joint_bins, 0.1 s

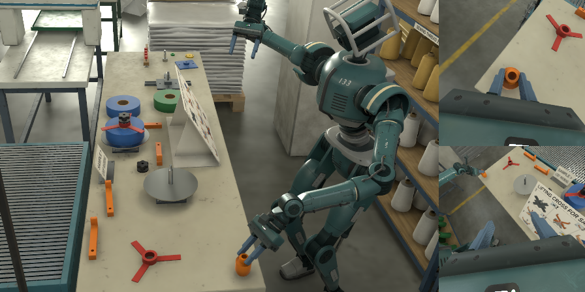R joints 107 71 -59 117 -68 85 12, 396 -228 439, 50 48 -72, 69 -73 -1, 78. L joints 65 47 -72 62 -123 39 27, 694 405 66, 70 4 -71, 7 -100 1, 29. Torso joints 401. Base. Camera 1289 1304 1139, -40 -74 -54, -90 44 6

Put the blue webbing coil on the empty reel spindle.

128 128 128 128 128 128 128 181 130 130 129 131 128 131 128 46 128 128 128 128
